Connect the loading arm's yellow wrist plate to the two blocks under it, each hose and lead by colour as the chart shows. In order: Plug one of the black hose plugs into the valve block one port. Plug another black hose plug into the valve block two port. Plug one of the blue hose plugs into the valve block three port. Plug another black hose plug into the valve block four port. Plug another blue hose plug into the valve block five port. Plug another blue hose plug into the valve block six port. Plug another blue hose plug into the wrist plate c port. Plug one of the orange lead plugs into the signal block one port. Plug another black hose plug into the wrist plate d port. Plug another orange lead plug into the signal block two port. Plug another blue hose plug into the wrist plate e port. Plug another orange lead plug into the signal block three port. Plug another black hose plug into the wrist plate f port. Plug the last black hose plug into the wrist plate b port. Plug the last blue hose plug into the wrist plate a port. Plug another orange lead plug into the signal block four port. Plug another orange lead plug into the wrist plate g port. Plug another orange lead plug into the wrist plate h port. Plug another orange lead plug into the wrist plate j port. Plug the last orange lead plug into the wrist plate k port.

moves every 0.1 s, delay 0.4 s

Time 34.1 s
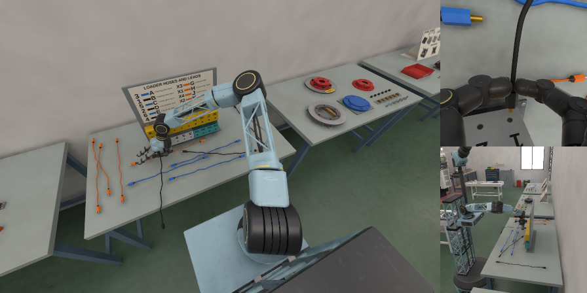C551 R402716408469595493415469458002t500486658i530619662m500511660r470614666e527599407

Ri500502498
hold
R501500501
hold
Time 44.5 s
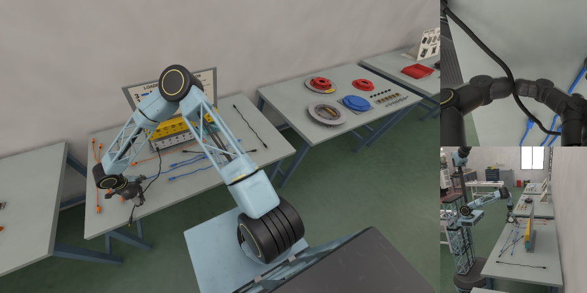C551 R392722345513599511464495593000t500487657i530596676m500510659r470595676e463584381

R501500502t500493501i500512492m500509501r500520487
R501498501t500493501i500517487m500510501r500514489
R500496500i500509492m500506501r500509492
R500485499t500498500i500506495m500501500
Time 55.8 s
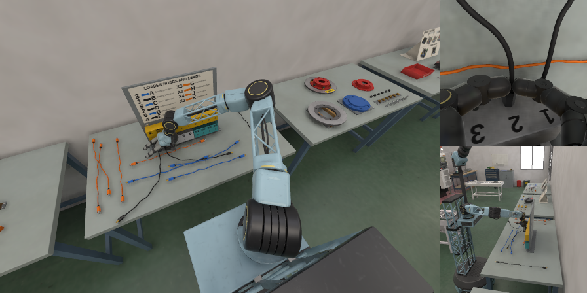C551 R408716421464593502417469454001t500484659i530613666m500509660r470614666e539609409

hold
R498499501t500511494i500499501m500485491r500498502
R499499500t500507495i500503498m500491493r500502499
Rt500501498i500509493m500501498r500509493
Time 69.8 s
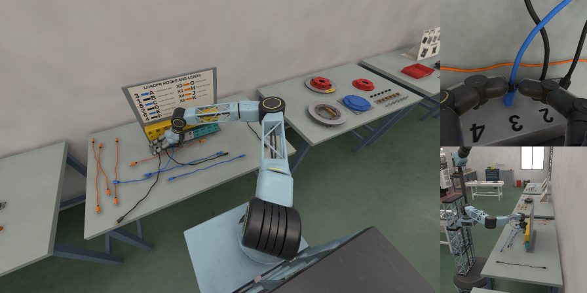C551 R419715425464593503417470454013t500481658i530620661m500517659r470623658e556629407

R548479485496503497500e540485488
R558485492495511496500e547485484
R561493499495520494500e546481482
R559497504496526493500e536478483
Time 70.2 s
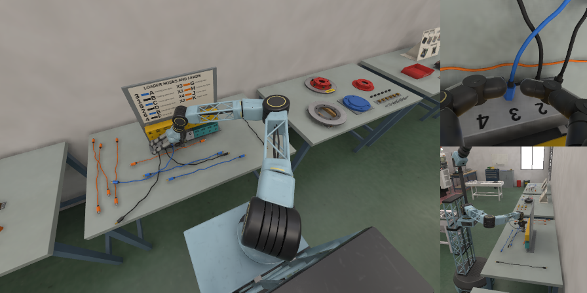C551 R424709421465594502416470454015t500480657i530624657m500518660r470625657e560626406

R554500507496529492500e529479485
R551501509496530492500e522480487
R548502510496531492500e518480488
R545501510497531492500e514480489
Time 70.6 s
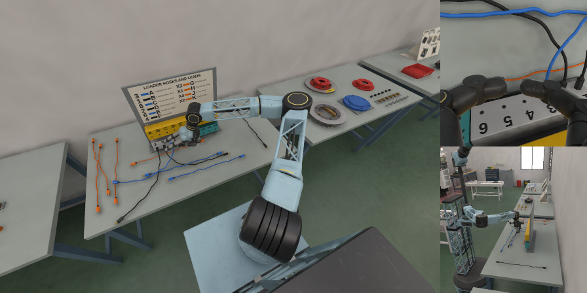C551 R450703419472596504406474478015t500480657i530624657m500518660r470625657e582615398

R543501509497531492500e509482491
R542501508497531492500e507483492
R541501509497532492500e506484493
R539501509498531492500e505486494
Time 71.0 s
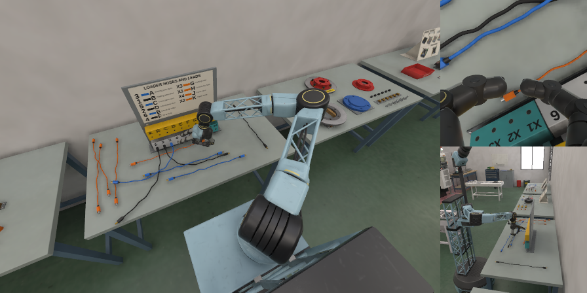C551 R469704422484598509403482518015t500480657i530624657m500518660r470625657e589610394

R538501508498531492500e505488494
R538501508499531493500e504488494
R538501508499531493500e507489493
R538501508499531494500e507491493
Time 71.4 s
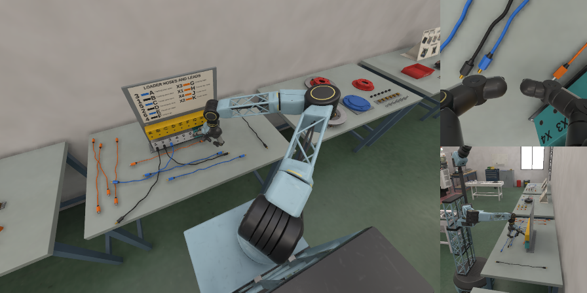C551 R487704426498600509420493560015t500480657i530625657m500518660r470625657e594603390

R539501509499531494500e509492492
R539500508500530495500e510493491
R539501508501530495500e510494491
R540501508501531496500e512493489
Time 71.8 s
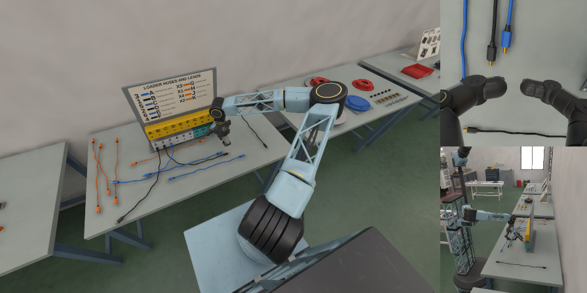C551 R503705429511599505455501589015t500480657i530625657m500518660r470625657e597598387

R541500508501531497500e514495488
R541500508502530497500e515497487
R542501508502530497500e516497486
R544501509502531498500e518497484
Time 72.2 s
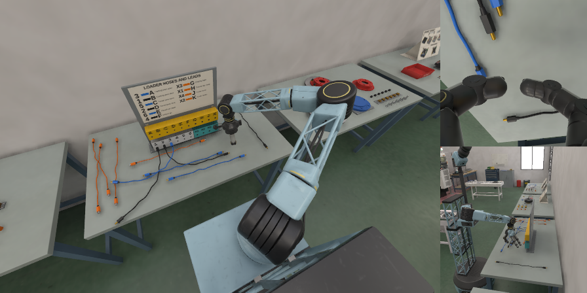C551 R522705433519598498505502600015t500480657i530625657m500518660r470625657e603595381

R546501509503531499500e521498481
R549501509504531500500e522499479
R551501509504530500500e523499477
R553501510504529500500e523500476
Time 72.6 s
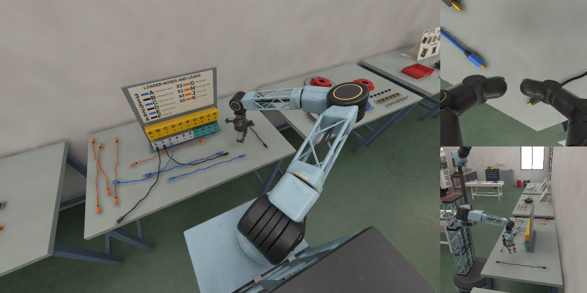C551 R540705436519598492548498588015t500480657i530625657m500518660r470625657e610594375

R551501510504525500500e520501478
R544501508502519501500e516502482
R530500505501512501500e510502489
R514500503500505500500e504501496
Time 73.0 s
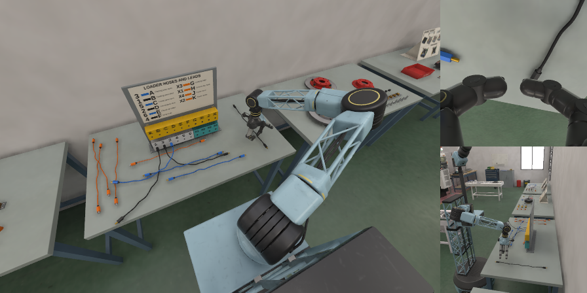C551 R558706439515598489578495562015t500480657i530625657m500518660r470625657e617593368

R503500501
R500500500
hold
hold
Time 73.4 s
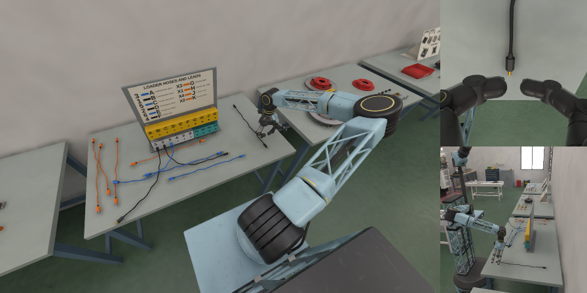C551 R574706442511599488591495540015t500480657i530625657m500518660r470625657e624594360

hold
R498500499
hold
hold
hold
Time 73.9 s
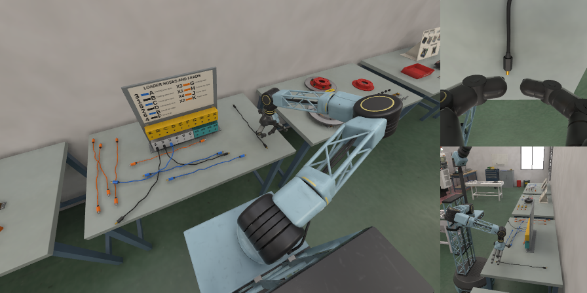C551 R575706442512599488591494541015t500480657i530625657m500518660r470625657e624594360

R499520499e499512506
R498539498499501499500e499523510
R497546498e498528512
R499537499e499524509
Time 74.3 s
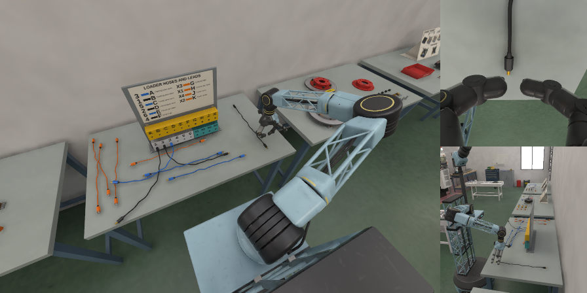C551 R574706442512599488591494541015t500480657i530625657m500518660r470625657e624594361

R500526499
R500519499t500502500m500499500
R499511500t500506500m500495500
R499505500
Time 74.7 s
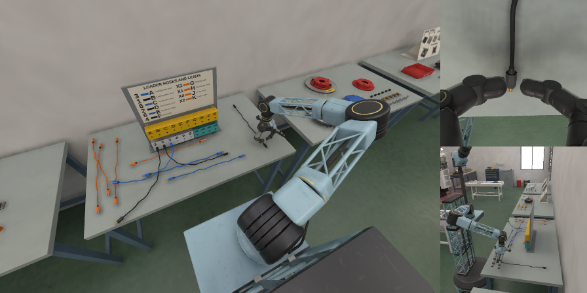C551 R573721441512598487591494540015t500480657i530625656m500518660r470625657e623601364

Rm500495500
Rt500503500m500495500
Rt500501499i500499501m500496498r500499501
Rt500507495i500497503m500487492r500495505
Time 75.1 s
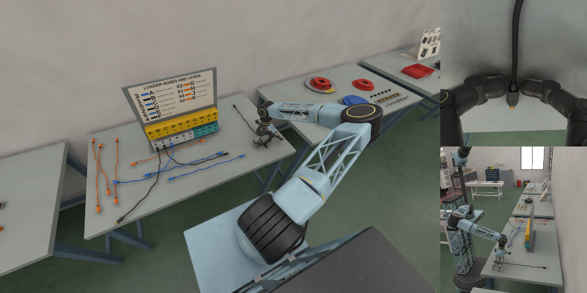C551 R573728442512598487591494540008t500483658i530625656m500515660r470625657e623607366

Rt500514490i500494505m500478484r500493506
Rt500518488i500492506m500473481r500492506
R501500500i500492506r500491507
Ri500492506r500494505
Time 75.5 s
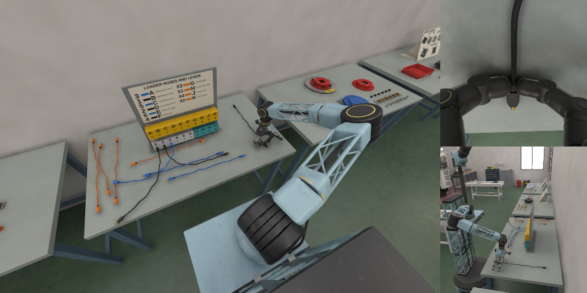C551 R573728442512598487591494540004t500484658i530624657m500512660r470625657e623607366

Rt500514492i500492505m500478486r500496503
R500500499t500511495i500492505m500482490r500495503
Rt500510495i500492505m500483491r500496502
Rt500512493i500492505m500480488r500498501
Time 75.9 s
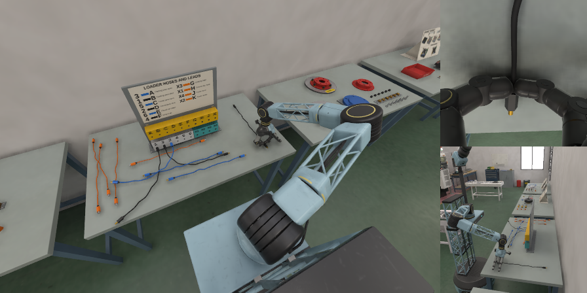C551 R574728442512598487591494540000t500487656i530615664m500510658r470610669e623607366

Rt500516490i500492505m500475483r500498501
R499499500t500518488m500473480r500496502
R499496499t500520487i500492505m500470478
R499488499499499501500e502497497
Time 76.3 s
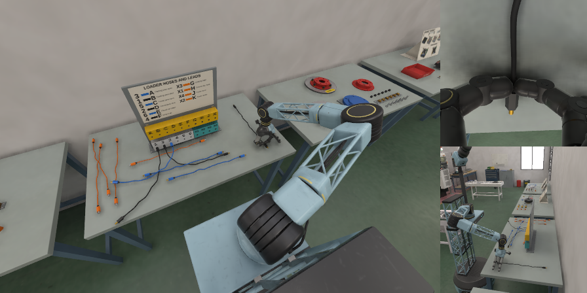C551 R574728442513598488591493540000t500487657i530611667m500510659r470605672e623606366

R500477500t500518488i500493504m500471479r500496502e502490495
R500460501500497499500t500515490i500492504m500475483r500495503e500475492
R499446501501494497500t500512492i500491504m500479487r500493504e496464492
R498438501496493494500t500510494i500492504m500483490r500495502e485459501
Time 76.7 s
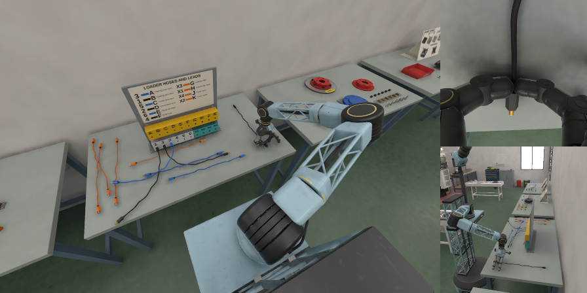C551 R574727441513598488591493540000t500488657i530606670m500510660r470602673e623606366

R498436502490493490500t500512492m500480487r500499500e473461513
R497435505487493487500t500514491m500477485r500502499e463463521
R497434504486494485500t500516489i500500501m500474482r500500499e460465522
R498433502488493486500t500518488i500501500m500471479r500499500e463465515
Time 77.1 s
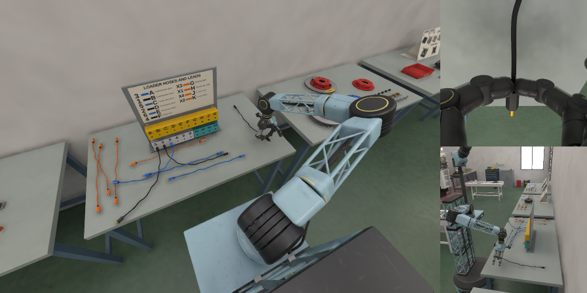C551 R574708442516598489588490546000t500488658i530596675m500510660r470596677e623596363

R498434502492492488500t500520486m500469476r500499500e469464506
R498434502494491490500r500499500e473464500
R497434501495491490500e474464497
R497435502496491490500e476466494
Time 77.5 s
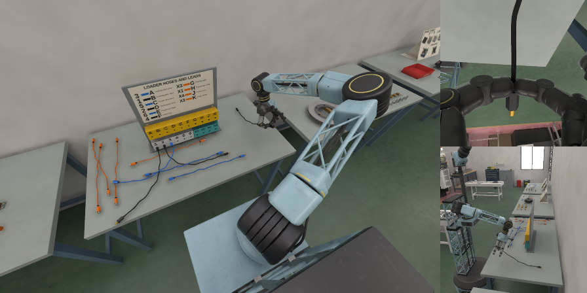C551 R573681442535590476581484556000t500488658i530594677m500510660r470595676e611580368

R498434502497491490500e477467492
R498434502498491491500e478467489
R498434501499490492500e480467485
R493435498499490492500e481468483
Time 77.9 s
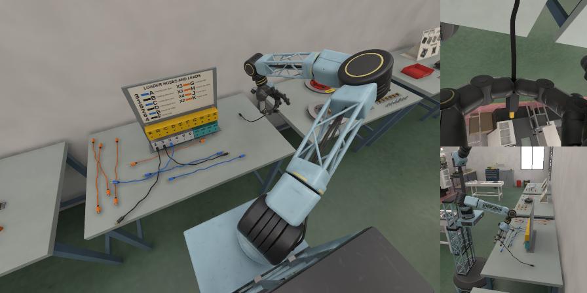C551 R573650443552581475569477569000t500488658i530594677m500510660r470594677e597561367

R487437493499490493500e480467481
R474447484500489494500e480467478
R462458475501488495500e480469476
R453473468501488495500t500519487m500470477e481473478
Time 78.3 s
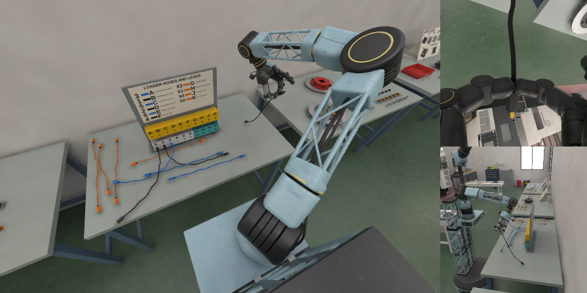C551 R572622444564574482556471578000t500488658i530594677m500510660r470594676e589547361

R450485466501489496500e480475481
R454495469501490497500t500520486m500468476e473472479
R462498474501492499500r500501500e466469475
R477499484501495500500e475479481
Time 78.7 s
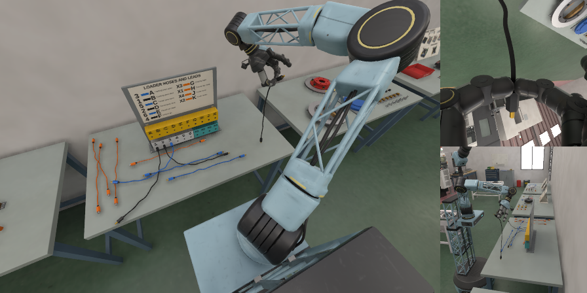C551 R557603435572569495539466586000t500488658i530594677m500510660r470594676e581534352

R491499494e490492492
R500501500
Rt500520486m500469476r500499500
Rt500517489i500497501m500474481r500496501
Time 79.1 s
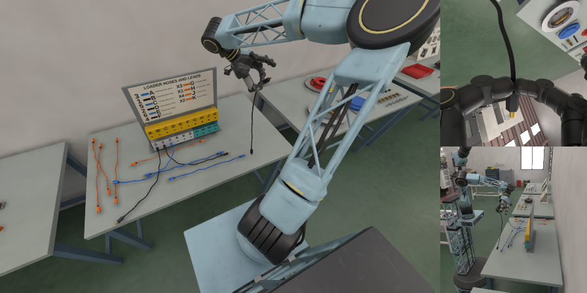C551 R542602425574567506526463589000t500488658i530594677m500510661r470595676e570523343

Rt500514491i500494502m500478485r500493503
R500500501t500510494i500495502m500483490r500495502
R488499493500498500500i500499500r500500501
R471498482501494499500i500503499r500503499e488492492
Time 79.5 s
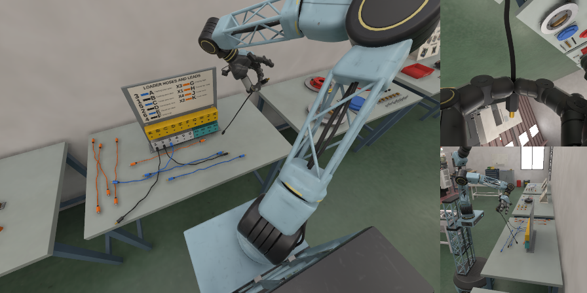C551 R541602424574567506527463589000t500488658i530594677m500510661r470594677e569523342

R454497471502489498500t500512492i500504498m500481488r500504498e483488489
R445498465501487499500r500503498e479487488
R440499465501486500500t500513491i500502499m500479486e476488490
R437499466501485500500t500515490i500502500m500476484e475491494
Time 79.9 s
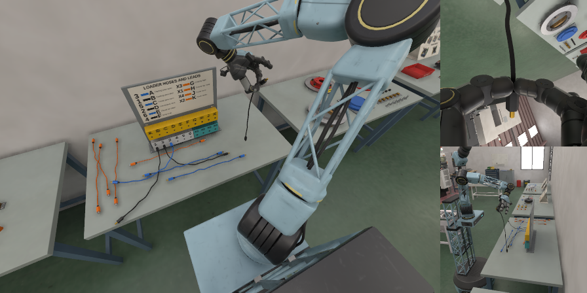C551 R538602422574567507525463590000t500487659i530590678m500510661r470590678e568522341

R435499467501485500500t500517488m500473481r500501500e474493498
R435499469501484501500t500519487i500501500m500471478e473495502
R435500470500484502500t500521485m500468475e473497504
R436500471500485502500m500468474e471499507
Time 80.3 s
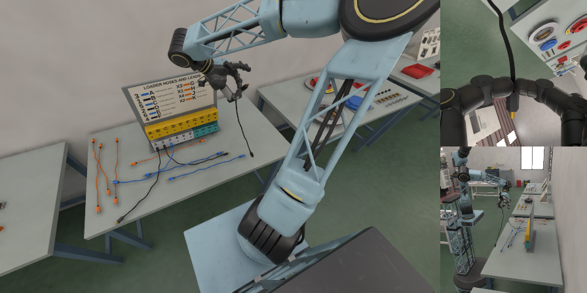C551 R515601409572565523506460592000t500487659i530593677m500510661r470594676e559517337

R438500472500485501500e470501508
R440500474500485501500e470501509
R442500475499486502500e470502509
R444500476499486502500e470504510
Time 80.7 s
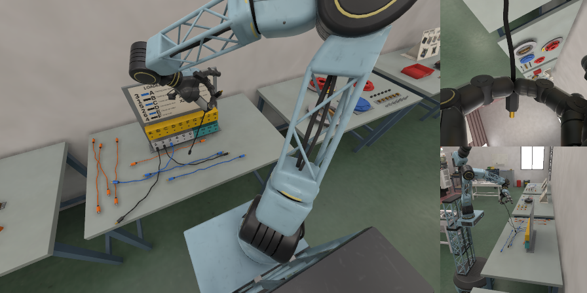C551 R488601397565565540485459590000t500488659i530595677m500510661r470594676e548515337

R445500476499486502500e470506510
R445500476499486501500e468506510
R445500476499486501500e467507510
R444500477499486501500e466509510
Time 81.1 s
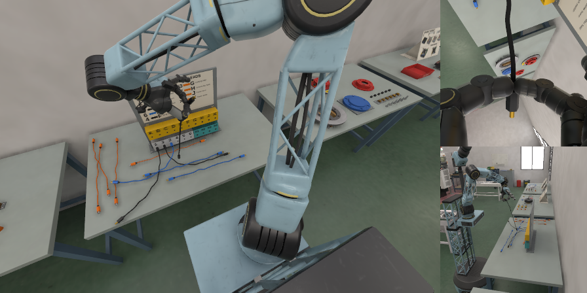C551 R463601386554565553467459585000t500488659i530595677m500510661r470594676e535515340

R444501478499486502500e465511511
R444501479499486501500e463512510
R442502480499485501500e461514510
R438503482499485501500e459516510
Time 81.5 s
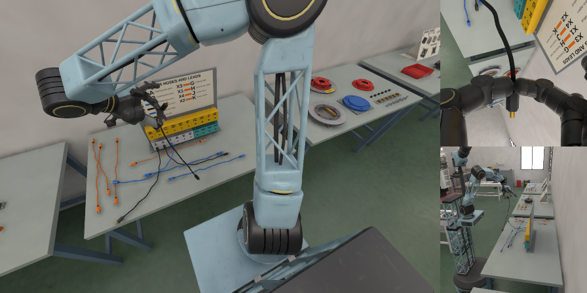C551 R439601376542566562451459577000t500488659i530595677m500510661r470594677e521517344

R435504484499484501500e456519509
R432505486499484500500e454522508
R430506489499483500500e454524506
R429507490499483501500e455524504
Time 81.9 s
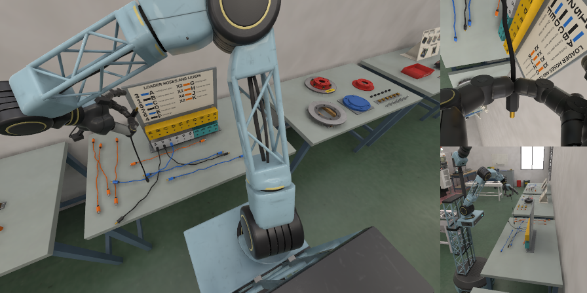C551 R415601367528567568437460566000t500488659i530595676m500510661r470594677e505522349

R429508492500484501500e456525502
R432512494500484501500e458526501
R445527501499483501500e472525508
R466542511499483500500e489521516
